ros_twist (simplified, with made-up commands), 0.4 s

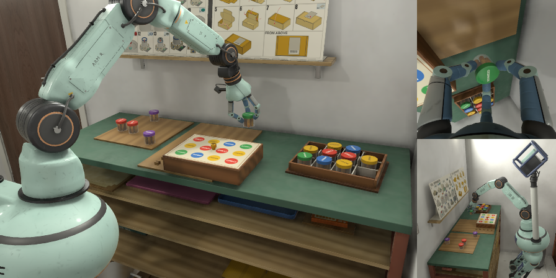R 597 -272 122, 33 -21 -92, 68 -62 39, 41, tips 0 -28 146, 25 13 146, -25 14 146. Base. Camera -561 -722 535, 82 44 -37, 45 -89 -5

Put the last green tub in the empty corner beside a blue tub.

twist: {linear: {x: -0.041, y: -0.166, z: -0.012}, angular: {x: -0.02, y: -0.03, z: -0.29}}
gripper: {position: 0.026}
thumb: {thumb_x: 0.000, thumb_y: 0.000, thumb_z: 0.000}
index: {index_x: 0.001, index_y: 0.003, index_z: 0.002}
middle: {middle_x: 0.000, middle_y: 0.000, middle_z: 0.000}
cmd_vel: {linear: {x: 0.000, y: 0.000}, angular: {z: 0.000}}
